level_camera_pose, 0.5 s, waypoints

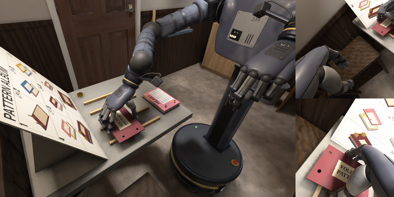R -74 411 381, 5 99 -9, -78 -1 -62, 96, tips 17 -9 123, 22 105 125, 5 102 126, -13 104 120, -28 108 100. L 234 217 290, 0 100 0, 86 0 51, 34, tips 15 -23 125, 24 -71 126, 6 -71 126, -10 -40 66, -21 -39 60. Base. Camera 451, 2 61 79, 100 -4 0
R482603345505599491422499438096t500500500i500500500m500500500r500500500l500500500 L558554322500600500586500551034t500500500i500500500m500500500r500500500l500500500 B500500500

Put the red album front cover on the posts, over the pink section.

R500601365505599491422499438083t500507501i498506497m498496499r502494503 L558554323500600500586500551034l501500500
